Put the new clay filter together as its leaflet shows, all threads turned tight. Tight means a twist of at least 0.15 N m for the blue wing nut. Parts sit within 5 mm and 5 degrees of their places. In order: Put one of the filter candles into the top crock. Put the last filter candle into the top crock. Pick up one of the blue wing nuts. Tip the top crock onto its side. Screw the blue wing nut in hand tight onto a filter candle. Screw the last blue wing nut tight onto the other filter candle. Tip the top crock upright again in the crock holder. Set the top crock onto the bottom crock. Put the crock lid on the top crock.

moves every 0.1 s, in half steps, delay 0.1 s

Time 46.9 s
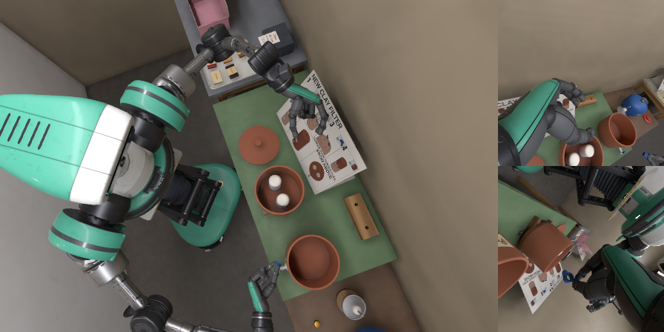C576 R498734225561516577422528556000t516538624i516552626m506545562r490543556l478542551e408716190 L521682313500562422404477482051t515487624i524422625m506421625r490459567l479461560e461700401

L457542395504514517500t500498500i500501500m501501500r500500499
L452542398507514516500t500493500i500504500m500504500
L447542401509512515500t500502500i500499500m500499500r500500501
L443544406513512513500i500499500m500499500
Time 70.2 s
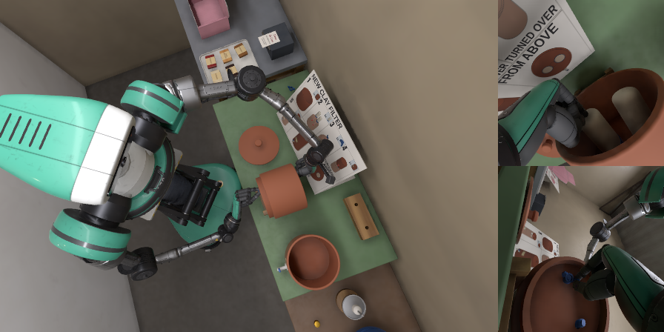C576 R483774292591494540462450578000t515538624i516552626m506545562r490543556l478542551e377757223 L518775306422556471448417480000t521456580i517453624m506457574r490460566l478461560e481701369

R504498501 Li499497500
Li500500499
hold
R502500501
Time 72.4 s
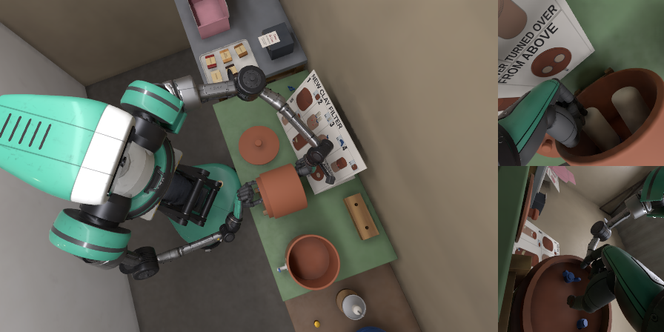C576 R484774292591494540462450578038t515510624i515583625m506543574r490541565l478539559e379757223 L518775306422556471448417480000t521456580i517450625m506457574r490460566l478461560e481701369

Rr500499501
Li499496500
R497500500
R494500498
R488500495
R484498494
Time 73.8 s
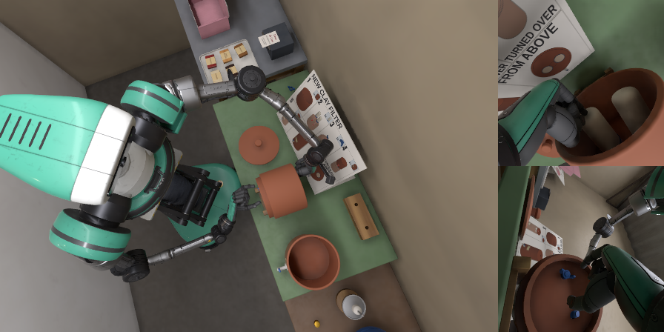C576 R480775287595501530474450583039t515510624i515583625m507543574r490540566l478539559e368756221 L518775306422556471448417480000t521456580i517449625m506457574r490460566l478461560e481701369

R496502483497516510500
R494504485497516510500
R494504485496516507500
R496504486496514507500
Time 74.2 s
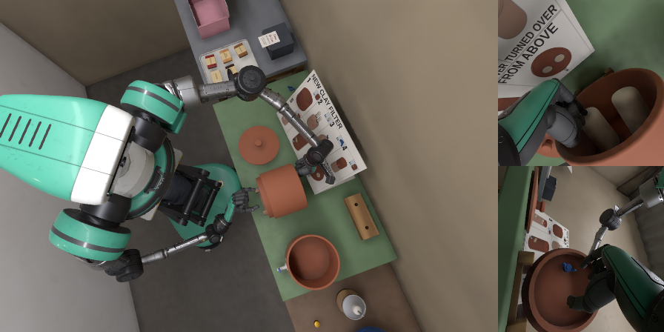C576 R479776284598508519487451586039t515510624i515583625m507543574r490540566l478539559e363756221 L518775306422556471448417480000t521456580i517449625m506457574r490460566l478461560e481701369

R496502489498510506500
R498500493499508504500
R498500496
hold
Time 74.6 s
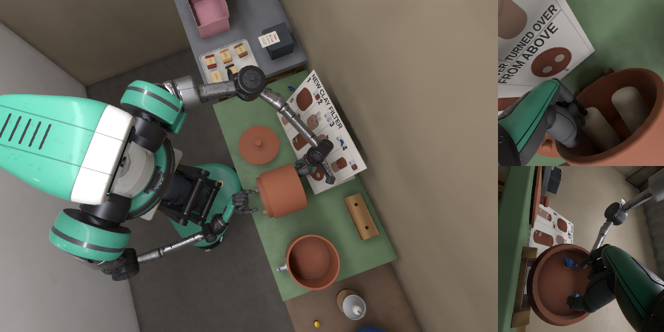C576 R479777282598512514494451587039t515510624i515583625m507543574r490540566l478539559e360756222 L518775306422556471448417480000t521456580i517449625m506457574r490460566l478461560e481701369

Li500498500
hold
R500502500
R504514501
R509530502
R510538503
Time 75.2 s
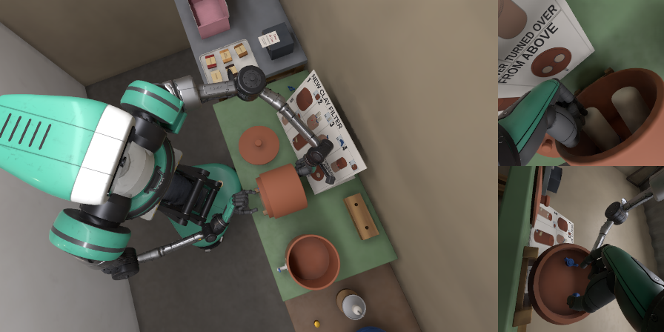C576 R479778282598512513494451587039t515510624i515583625m507543574r490540566l478539559e360756223 L518775306422556471448417480000t521456580i517450625m506457574r490460566l478461560e481701369

R512538505 Li499497500
R516526508
R520514514 Li499497500
R510508519 Li499497500
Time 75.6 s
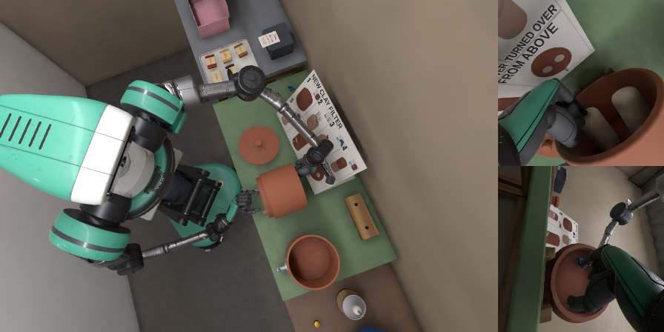C576 R481785283598511514494451587039t515510624i515583625m507543574r490540566l478539559e364758227 L518775306422556471448417480000t521456580i517450625m506457574r490460566l478461560e481701369

R498506524
R489498529
R487488531 L497498500
R491476524
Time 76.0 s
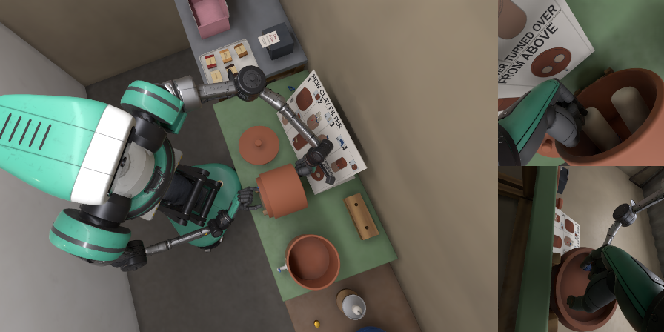C576 R482786287598511513494451587038t515510624i515582625m507543574r490540566l478539559e365759230 L518775306422556471448417480000t521456580i517450625m506457574r490460566l478461560e481701369

R495466512i500503500
R501462498
R504466485
R509476474
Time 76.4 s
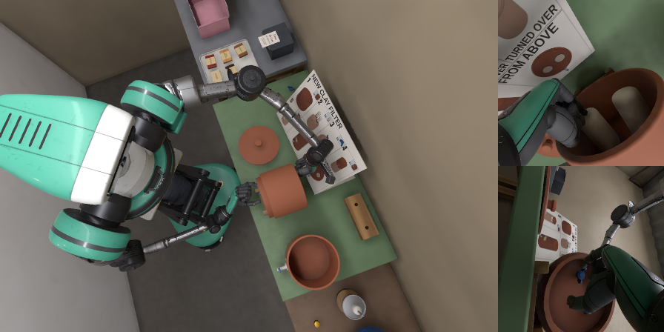C576 R481781290598512514494451587039t515510624i515583625m507543574r490540566l478539559e364758229 L518775306422556471448417480000t521456580i517449625m506457574r490460566l478461560e481701369

R511486468 L496500499
R512502466
R511514468
R509526476i500498501 L498498499
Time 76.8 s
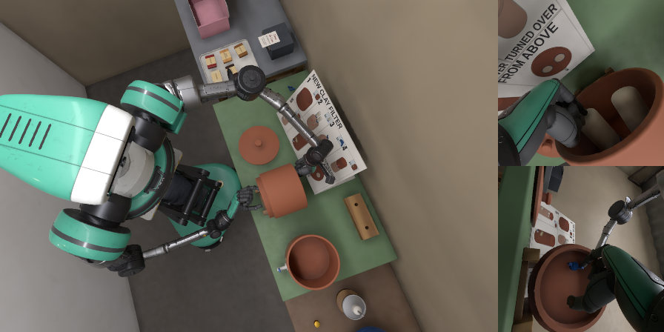C576 R483778285598512514494451587040t515510624i515586625m507543574r490540566l478539559e365757225 L518775306422556471448417480000t521456580i517449625m506457574r490460566l478461560e481701370

R505532488i500497501
R499536502i500495501
R494534513 L498500499
R491524526i501497500 L496500499
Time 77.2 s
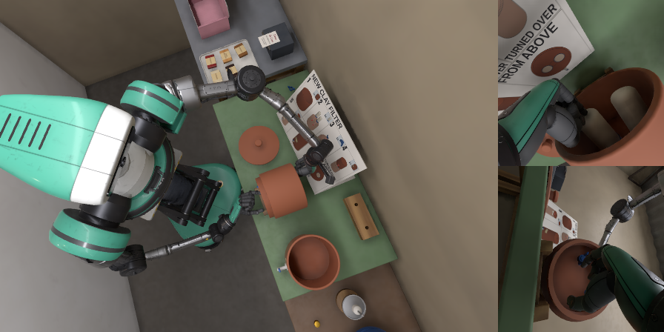C576 R484783282598511514494451587039t515510624i514585626m507543574r490540566l478539559e366758226 L518775306422556471448417480000t521456580i517450625m506457574r490460566l478461560e481701370

R489512532
R486496535 L497500500
R489484532
R492472522i500502499
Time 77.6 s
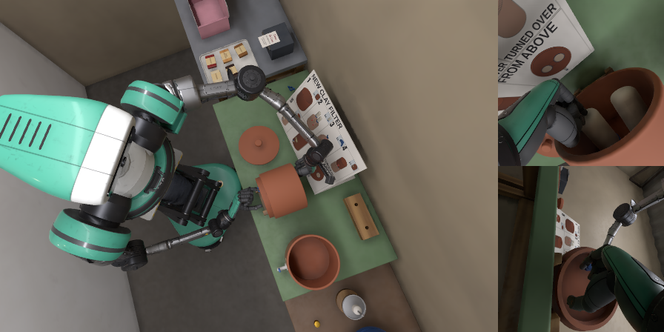C576 R482786288598511513494451587037t515510624i515581626m507543574r490540566l478539559e365759231 L518775306422556471448417480000t521456580i517449625m506457574r490460566l478461560e481701370

R495466512i500503499
R500464497
R505466488 L497498497
R509474476i499502500
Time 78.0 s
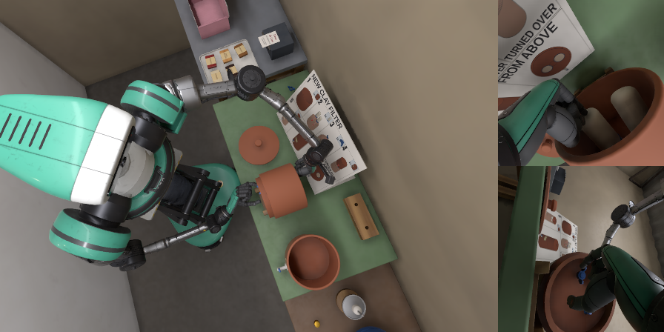C576 R482781290598512514494451587038t515510624i516582625m507543574r490540566l478539559e364759229 L518775306422556471448417480000t521456580i517449625m506457574r490460566l478461560e481701370

R511484471
R509492476
hold
hold
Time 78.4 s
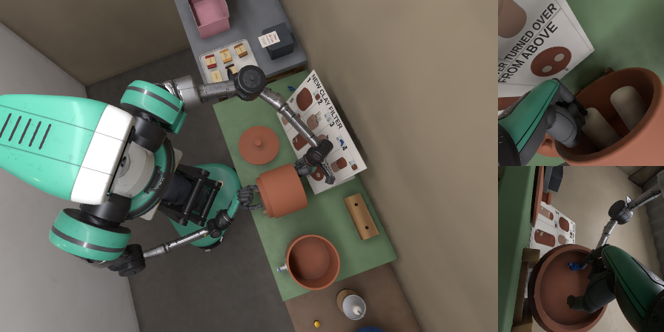C576 R484777286598512514494451587040t515510624i515586625m507543574r490540566l478539559e365758225 L518775306422556471448417480000t521456580i517449625m506457574r490460566l478461560e481701370

R498500499i499498501
hold
Ri500497501
Ri500496500
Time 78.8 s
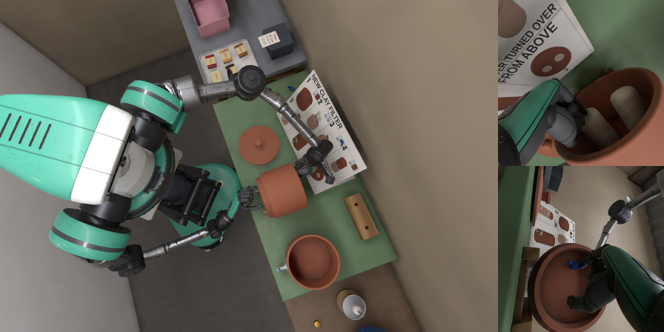C576 R484777286598511514494451587040t515510624i514585626m507543574r490540566l478539559e365758225 L518775306422556471448417480000t521456580i517449625m506457574r490460566l478461560e481701370

hold
hold
R505508488
R508516478 Li500498500
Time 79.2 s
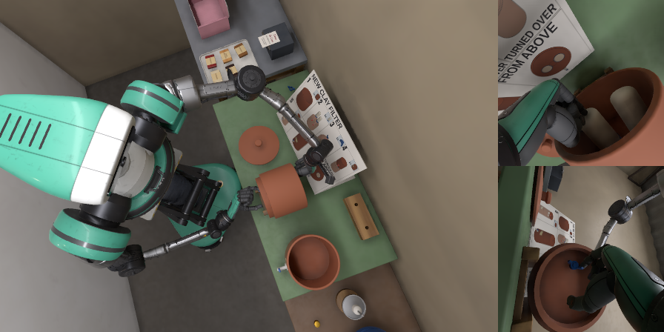C576 R484777286598511514494451587039t515510624i514584626m507543574r490540566l478539559e365758225 L518775306422556471448417480000t521456580i517449625m506457574r490460566l478461560e481701370

R508526475i501497499
R504532485
R500536500
R494534513i501497500
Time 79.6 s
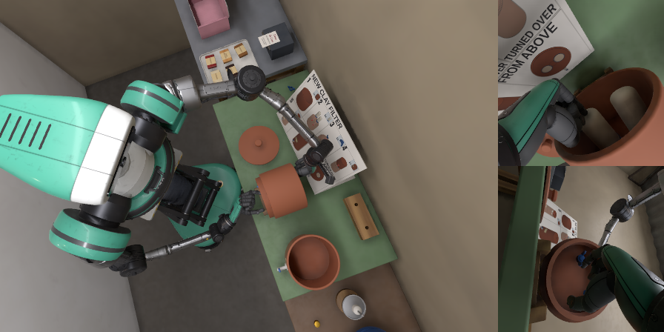C576 R485783282598511514494451587039t515510624i514583625m507543574r490540566l478539559e367758226 L518775306422556471448417480000t521456580i517450625m506457574r490460566l478461560e481701370

R490524525
R489514532i501499501
R488498537i501501501 Li499497500
R489486532i501502501
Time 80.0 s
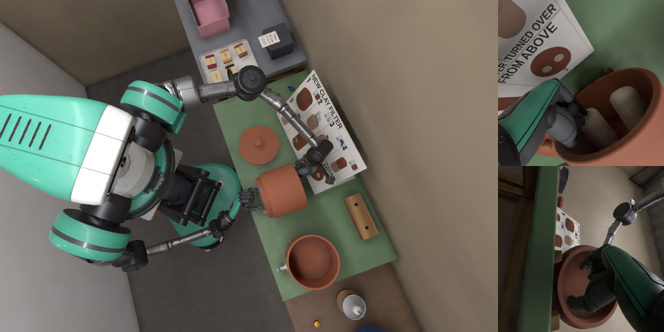C576 R483787288598511514494451587037t515510624i515579625m507543574r490540566l478539559e366759230 L518775306422556471448417480000t521456580i517450625m506457574r490460566l478461560e481701370

R491472524i500503500
R494464513i500503500
R498462499i499504500 Li499498500
R503464487
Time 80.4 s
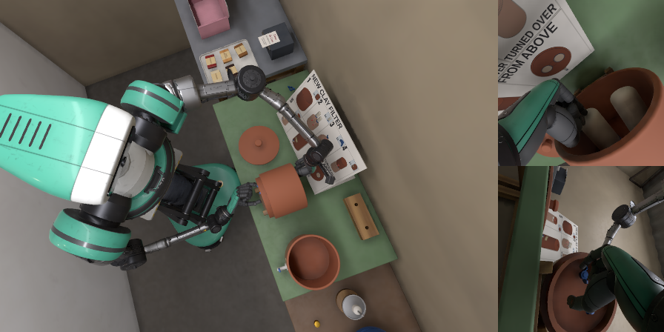C576 R482781291598512514494451587038t515510624i516582626m507543574r490540566l478539559e364759229 L518775306422556471448417480000t521456580i517449625m506457574r490460566l478461560e481701370

R509474476
R513484469
R514500465i499501499
R511512468i499500499
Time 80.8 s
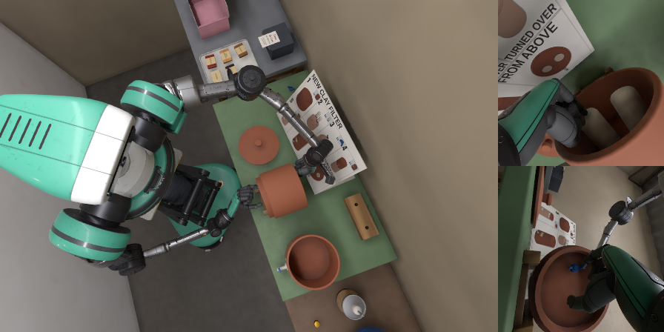C576 R484777285598511514494451587040t515510624i515586626m507543574r490540566l478539559e365758225 L518775306422556471448417480000t521456580i517450625m506457574r490460566l478461560e481701370

R508526475i499498499
R504532485i500496500
R500536500i500495500
R495534512i502495501
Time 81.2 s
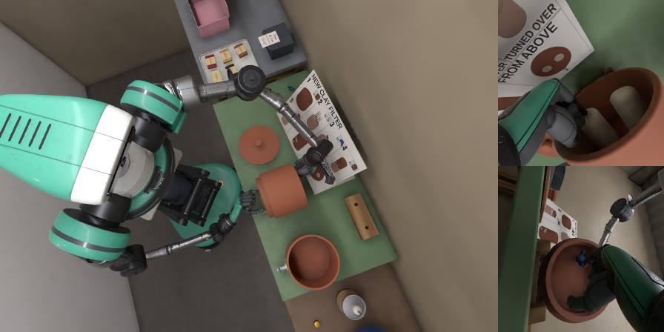C576 R485782282598511514493451587040t515510624i513586625m507543574r490540566l478539559e367758225 L518775306422556471448417480000t521456580i517450625m506457574r490460566l478461560e481701370

R490526525i502495501 Li499497500
R487516531 Li499497500
R488500537i502499500
R489486532
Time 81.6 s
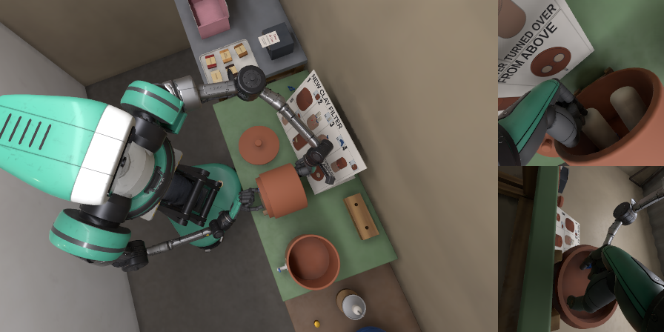C576 R484787287598511514494451587037t515510624i515579625m507543574r490540566l478539559e367759229 L518775306422556471448417480000t521456580i517449625m506457574r490460566l478461560e481701370

R492472525i501503500
R494466516
R499470502i499504500
R502478491i499504500
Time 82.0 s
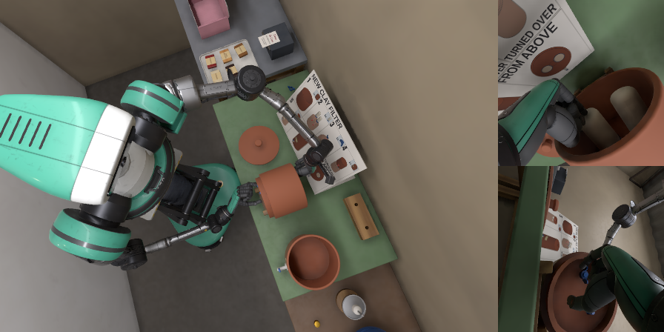C576 R482782291598512513494451587037t515510624i516581625m507543574r490540566l478539559e365759230 L518775306422556471448417480000t521456580i517449625m506457574r490460566l478461560e481701370

R503486490
hold
Ri499500500
R498500499
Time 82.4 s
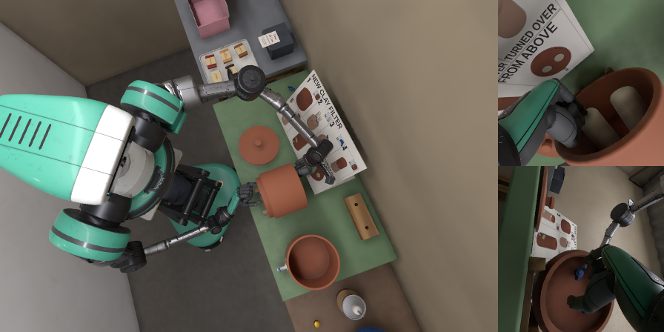C576 R483780290598512514494451587039t515510624i516584625m507543574r490540566l478539559e365758229 L518775306422556471448417480000t521456580i517449625m506457574r490460566l478461560e481701370

hold
hold
Ri498499500
Li499498500
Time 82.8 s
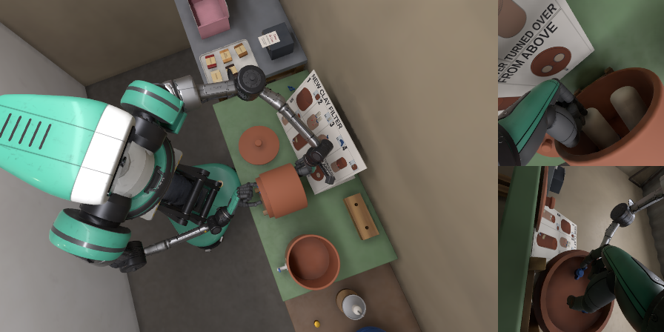C576 R483780290598512514494451587039t515510624i515585625m507543574r490540566l478539559e365758229 L518775306422556471448417480000t521456580i517449625m506457574r490460566l478461560e481701370

hold
hold
Ri500498500
R500494497
R499486492
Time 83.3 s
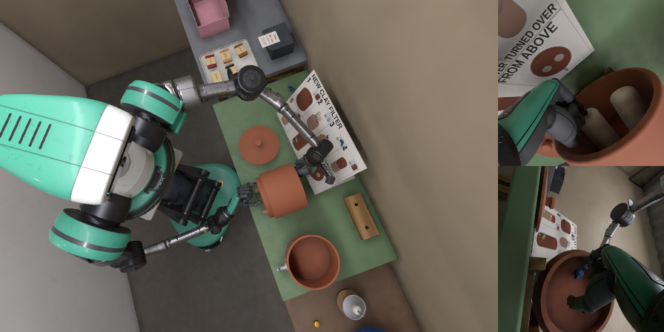C576 R483780290598512514494451587039t515510624i514584625m507543574r490540566l478539559e365758228 L518775306422556471448417480000t521456580i517449625m506457574r490460566l478461560e481701370

R501480483i500498500
R504482473
R508490468
R511506468
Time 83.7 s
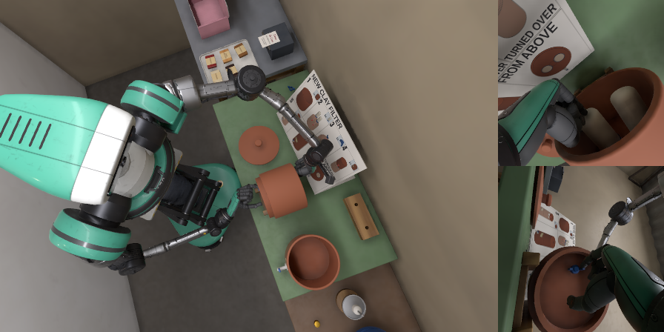C576 R483777287598512514494451587039t515510624i515584626m507543574r490540566l478539559e365758226 L518775306422556471448417480000t521456580i517449625m506457574r490460566l478461560e481701370

R510520475i500498500
R507530482
R502534494i501498500
R496534507i501497500
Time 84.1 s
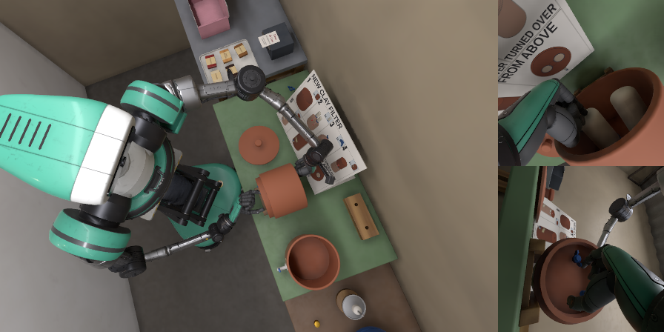C576 R485781282598511514494451587039t515510624i514584625m507543574r490540566l478539559e367758225 L518775306422556471448417480000t521456580i517450625m506457574r490460566l478461560e481701370

R492530519
R487518528
R486508533i501500500
R488492534i501502500
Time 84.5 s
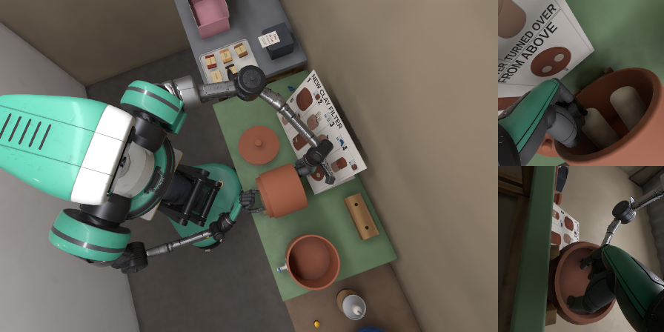C576 R484786285598511514494451587037t515510624i515580625m507543574r490540566l478539559e366759229 L518775306422556471448417480000t521456580i517450625m506457574r490460566l478461560e481701370

R491478529i501503500
R493468521i501504500
R496464507i500505500
R501464493i500505500 Li500498500
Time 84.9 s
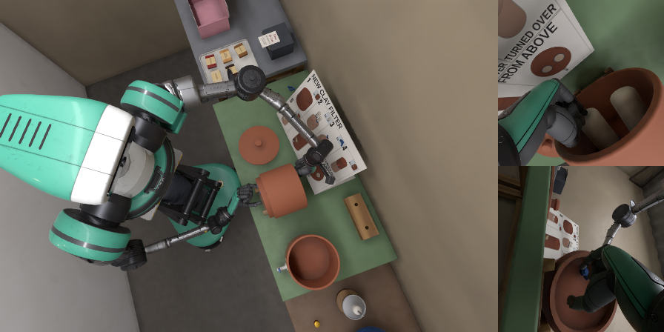C576 R482783290598512514494451587037t515510624i516580625m507543574r490540566l478539559e365759230 L518775306422556471448417480000t521456580i517450625m506457574r490460566l478461560e481701370

R507468482i499504500
R510478472
R512490466
R514504465
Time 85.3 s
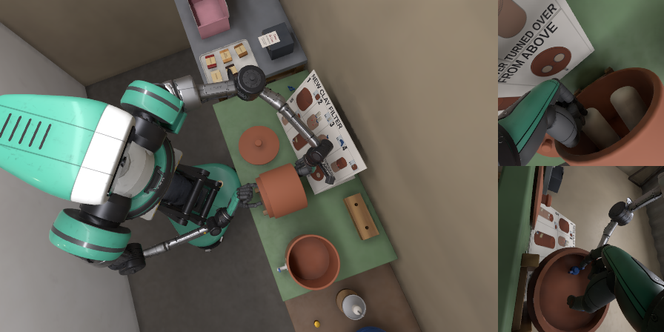C576 R483777288598512514494451587040t515510624i516586625m507543574r490540566l478539559e365758226 L518775306422556471448417480000t521456580i517450625m506457574r490460566l478461560e481701370

R511518471i499498500 Li499498500
R507530482i499497500 Li499498500
R504532493i499496500
R497526503i500495500
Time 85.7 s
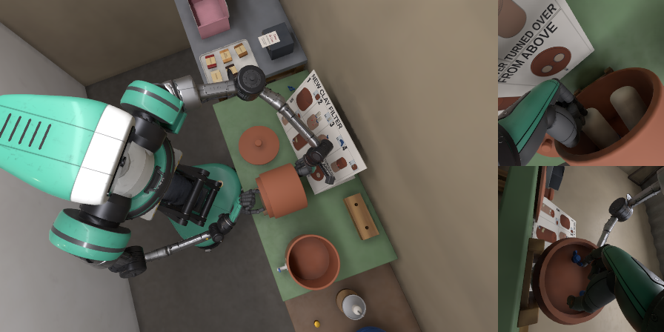C576 R485780282598511514493451587041t515510624i514587625m507543574r490540566l478539559e367757224 L518775306422556471448417480000t521456580i517450625m506457574r490460566l478461560e481701370

R495518509i501495500
Li499497500
Ri502496500
hold
